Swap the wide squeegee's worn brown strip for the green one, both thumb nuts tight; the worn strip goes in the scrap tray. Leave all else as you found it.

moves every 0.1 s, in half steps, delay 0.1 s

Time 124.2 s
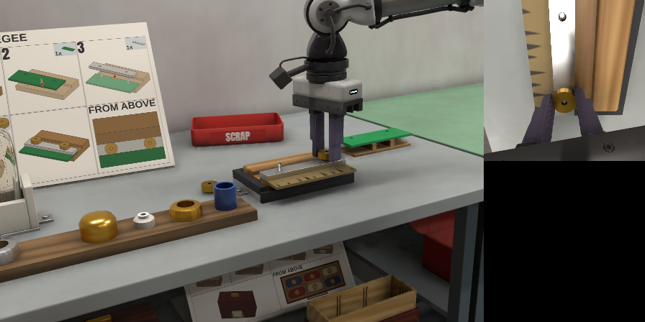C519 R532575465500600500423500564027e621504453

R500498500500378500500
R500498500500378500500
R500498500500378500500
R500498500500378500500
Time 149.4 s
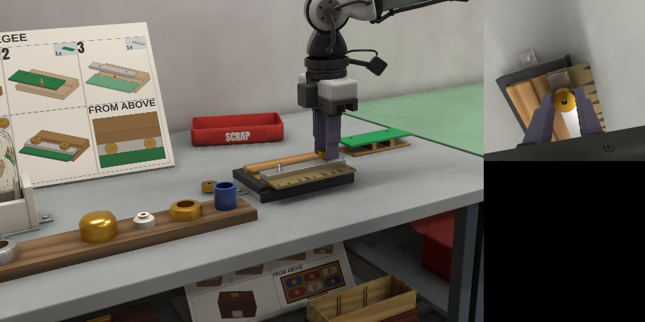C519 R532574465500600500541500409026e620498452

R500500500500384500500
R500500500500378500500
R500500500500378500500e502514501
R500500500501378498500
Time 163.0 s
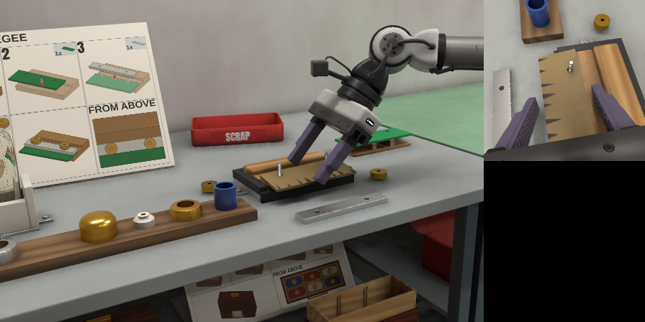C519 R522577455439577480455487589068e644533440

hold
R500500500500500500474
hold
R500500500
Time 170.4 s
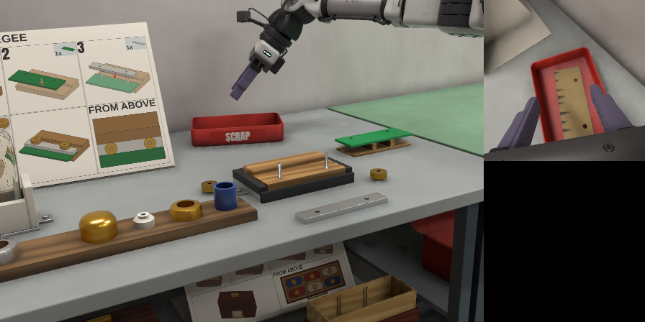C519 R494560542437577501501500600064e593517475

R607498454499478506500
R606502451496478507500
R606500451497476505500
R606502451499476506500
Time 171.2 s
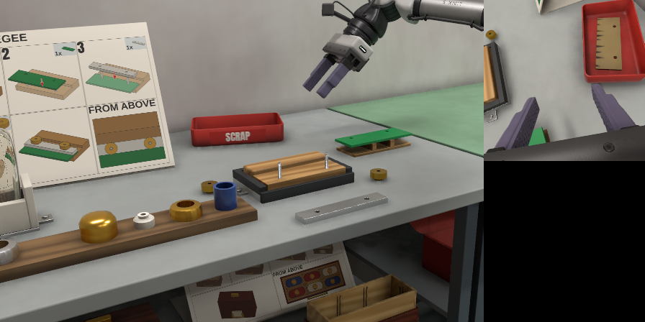C519 R539558522433571480471500596068e639527465

R605508453499478506500
R589532460497480505500
R570556469498484503500
R538568483
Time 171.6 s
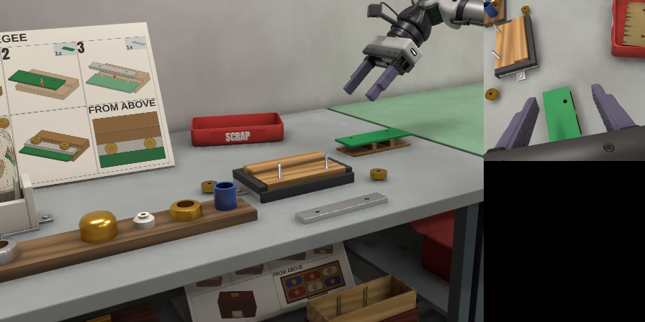C519 R558562514434568470459500591068e650533458

R516562493
R501542498
R500520500
R500506500
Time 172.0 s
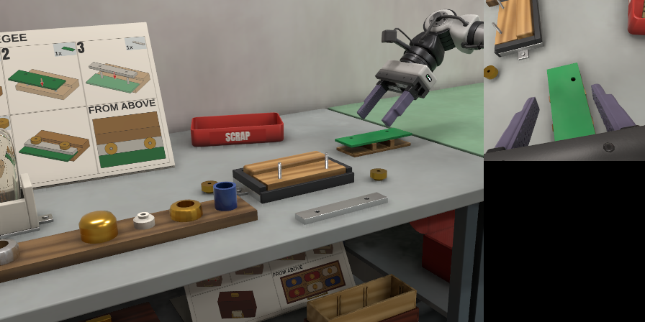C519 R561572512434568468457500590068e650537456

hold
hold
hold
R500508500
R499516502
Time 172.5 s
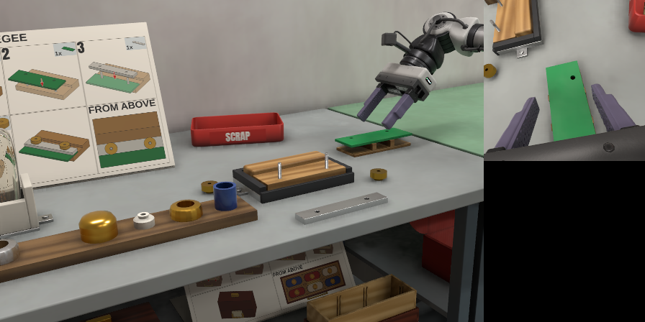C519 R561573512434568468457500590068e650537456

R497526501
R497530501
R498526499
R500514500
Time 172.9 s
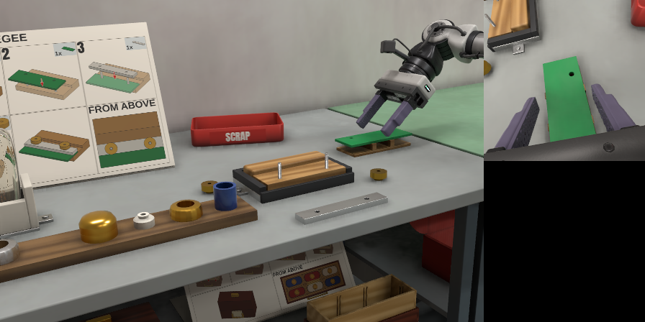C519 R561577512434568468457500590068e649539455

R500506500
hold
R500500500500498500474
hold
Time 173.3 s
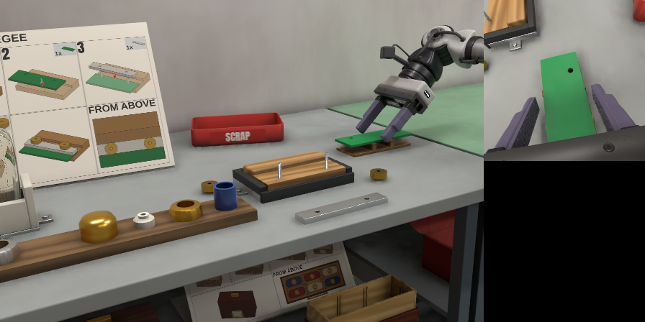C519 R561579512434568468457500590068e649540455

hold
hold
hold
hold
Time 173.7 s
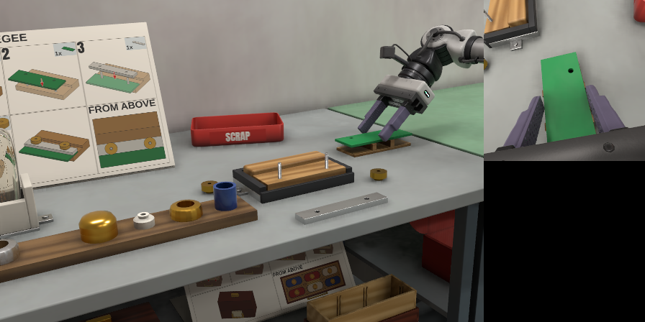C519 R561579512434568468456500590054e649540455

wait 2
R500490500
R500474500
R498448499
R493428491
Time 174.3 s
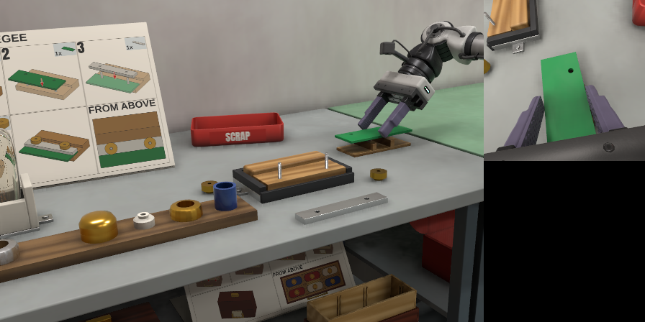C519 R561576512434568468456500590053e649539456

R477432465
R458452438
R444476418
R439490410
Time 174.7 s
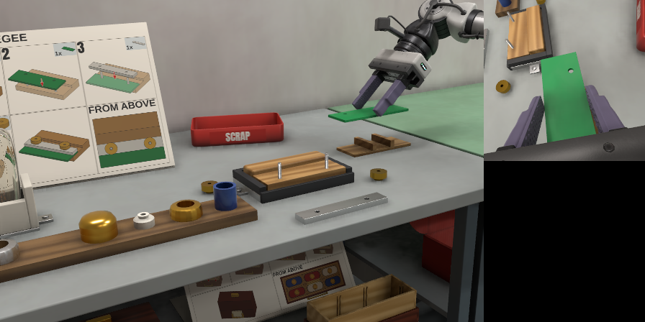C519 R555564504435569468456500590053e652535455

R436498408
R436500408
R436500408
R439502408
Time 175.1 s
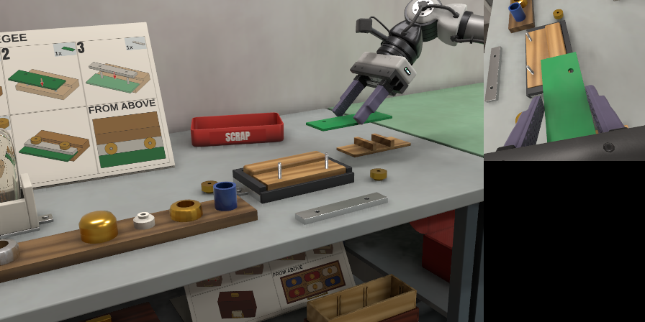C519 R542564486434568468456500590053e653538453

R439500408
R437500407500498500500
R438500409
R441506416
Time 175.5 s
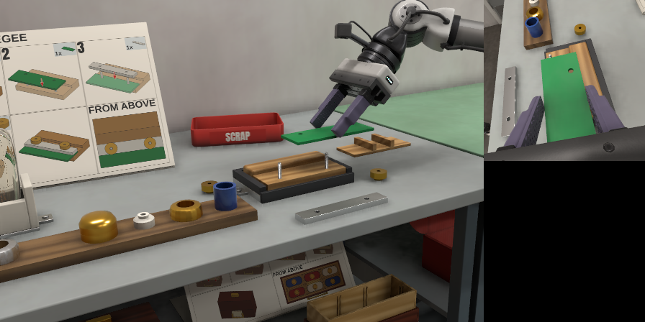C519 R530564467435568467455500590053e652539454

R458516438
R473524459
R489522484
R496514495
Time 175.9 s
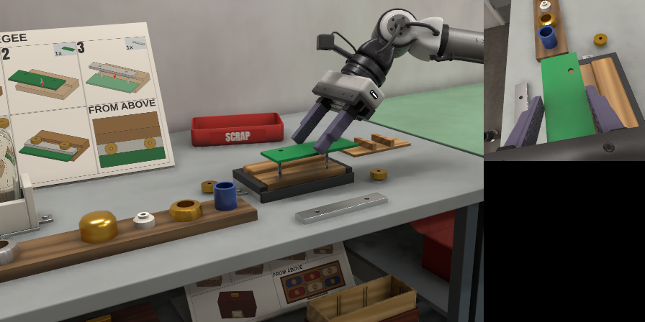C519 R522567455435568467455500589053e648540456

hold
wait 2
R500502500
R500504500
R500508500
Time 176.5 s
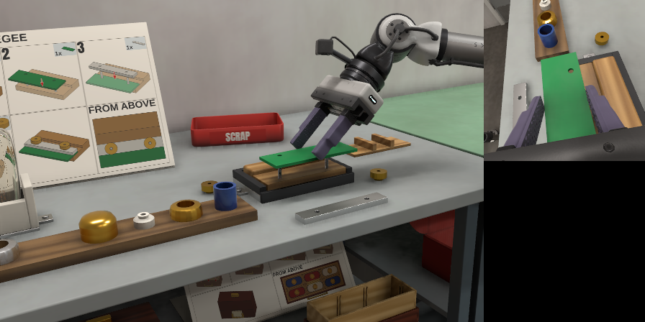C519 R522568455435568467455500589053e648541456

R502510501
R500510500
R500510500
R500510500
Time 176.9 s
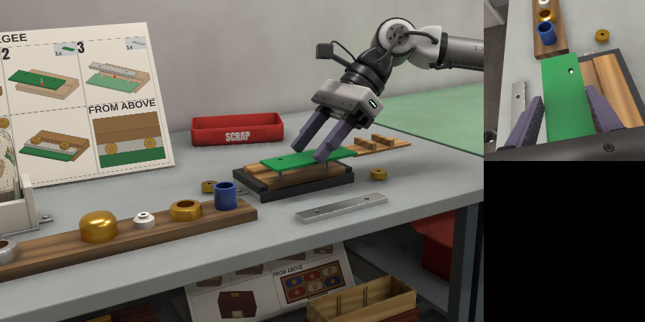C519 R522570455435568467455500589053e648542455

R500512500
R500510500
R500510500
R500510500
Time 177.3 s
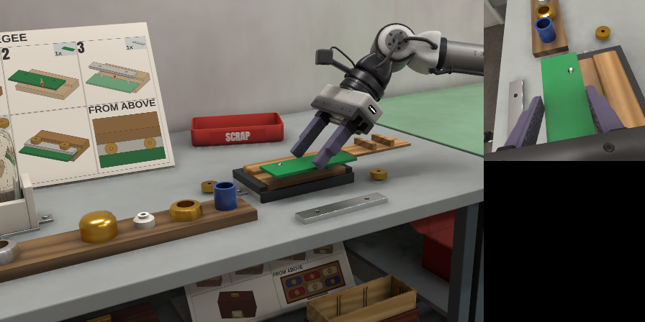C519 R522572455435568467455500589053e648543455

R500512500
R500512500
R502510501
R500510500
